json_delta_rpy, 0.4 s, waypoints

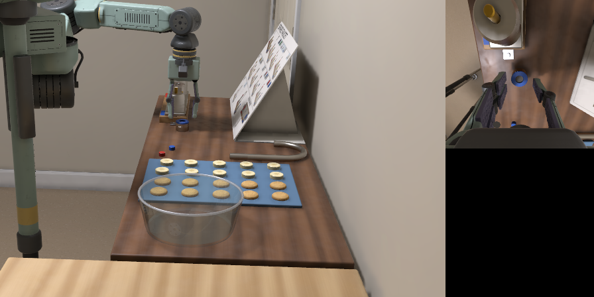R 616 17 56, 0 0 -100, 80 -60 0, 51. Base. Camera -377 -1419 558, 59 74 -33, 79 -61 5

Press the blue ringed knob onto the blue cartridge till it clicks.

{"arm": {"position": {"x": -0.9, "y": 0.3, "z": -32.8}}}
